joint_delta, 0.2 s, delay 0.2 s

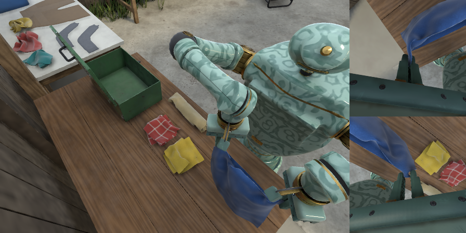R joints 130 18 -91 98 -100 114 -1, 431 -29 301, 0 0 -100, 70 -71 0, 13. L joints 130 47 -92 111 159 -125 65, 434 204 298, 0 0 -100, -71 -71 0, 2. Torso joints 255. Base. Camera 729 122 863, -36 -47 -81, -78 62 -2

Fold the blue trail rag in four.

R524502517509516521504494 L567503469510552500504498 B500500500
